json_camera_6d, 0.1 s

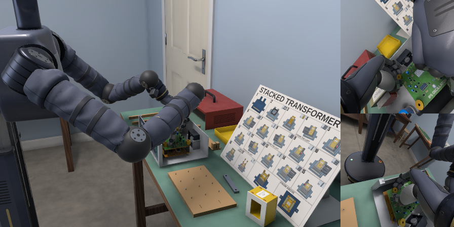R -18 103 1114, 1 93 37, -88 -17 45, 17, tips 13 30 124, 23 61 124, 6 62 124, -9 41 59, -22 41 53. L 27 54 1234, 2 93 36, -100 2 -2, 16, tips 16 -30 124, 24 -61 125, 6 -62 125, -9 -40 59, -22 -40 53. Base. Camera 1397, -2 -93 -37
{"right": {"position": [-0.018, 0.103, 1.114], "rotation": [-0.477, 0.332, -0.814, -0.879, -0.167, 0.447], "gripper": 0.017, "thumb": [0.013, 0.030, 0.124], "index": [0.023, 0.061, 0.124], "middle": [0.006, 0.062, 0.124], "ring": [-0.009, 0.041, 0.059], "little": [-0.022, 0.041, 0.053]}, "left": {"position": [0.027, 0.054, 1.234], "rotation": [0.029, 0.357, -0.934, -0.999, 0.025, -0.022], "gripper": 0.016, "thumb": [0.016, -0.030, 0.124], "index": [0.024, -0.061, 0.125], "middle": [0.006, -0.062, 0.125], "ring": [-0.009, -0.040, 0.059], "little": [-0.022, -0.040, 0.053]}, "base": [0.000, 0.000, 0.000]}

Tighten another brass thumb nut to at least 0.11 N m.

{"right": {"position": [-0.019, 0.103, 1.113], "rotation": [-0.471, 0.329, -0.818, -0.882, -0.161, 0.443], "gripper": 0.017, "thumb": [0.013, 0.030, 0.124], "index": [0.023, 0.061, 0.124], "middle": [0.006, 0.062, 0.124], "ring": [-0.009, 0.041, 0.059], "little": [-0.022, 0.040, 0.053]}, "left": {"position": [0.026, 0.055, 1.234], "rotation": [0.038, 0.364, -0.931, -0.999, 0.026, -0.031], "gripper": 0.018, "thumb": [0.015, -0.030, 0.124], "index": [0.024, -0.063, 0.125], "middle": [0.006, -0.063, 0.125], "ring": [-0.010, -0.040, 0.061], "little": [-0.021, -0.039, 0.057]}, "base": [0.000, 0.000, 0.000]}
